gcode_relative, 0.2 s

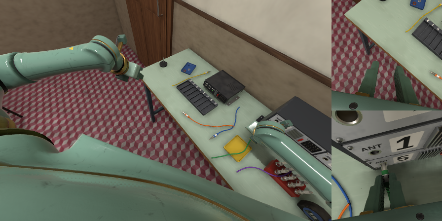R 458 -323 852, 44 -32 -84, -58 -81 0, 10. L 454 277 1044, 56 -6 -83, -11 -99 0, 27. Base. Camera 107 23 1431, 49 17 -86, 33 -94 0

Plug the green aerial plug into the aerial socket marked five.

T1 G91 G1 X3.1 Y-3.1 Z0.1 A0.0 B0.0 C0.0 S0.2
